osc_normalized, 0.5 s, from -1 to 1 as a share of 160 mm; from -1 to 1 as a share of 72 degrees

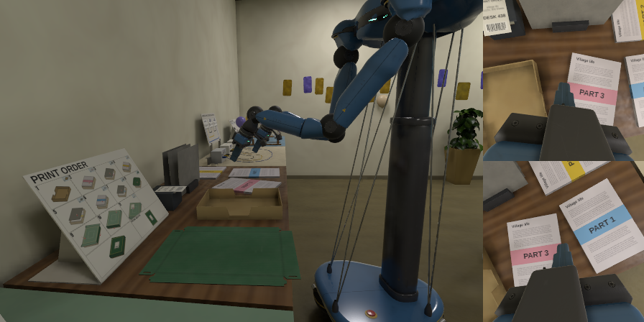R 516 -321 173, 45 -24 -86, -47 -89 0, 0. L 635 -95 174, 45 -24 -86, -47 -88 0, 0. Base. Camera 638 1112 395, -3 -98 -19, -100 4 -4

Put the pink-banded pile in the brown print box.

[-0.002, 0.000, -0.270, 0.000, 0.000, 0.000, 1.00, 0.004, -0.001, -0.270, 0.000, 0.000, 0.000, 1.00, 0.000, 0.000, 0.000]
